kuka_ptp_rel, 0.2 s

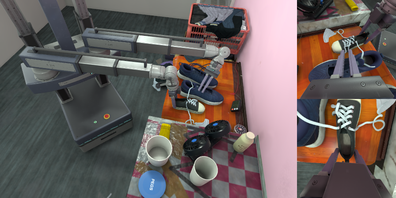R joints -49 176 155 -1 -78 5, 569 414 33, 15 14 -98, 69 -72 0, 49. L joints 48 177 174 43 -110 82, 614 563 101, 24 -69 -69, -88 -46 15, 12. Torso joints 356. Camera 1034 -57 912, -52 31 -80, 53 85 -1

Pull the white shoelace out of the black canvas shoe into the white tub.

R: GRIP(41.3)
L: PTP_REL {A1 -0.33, A2 0.0, A3 0.0, A4 0.68, A5 -0.84, A6 -0.64}
L: GRIP(22.0)
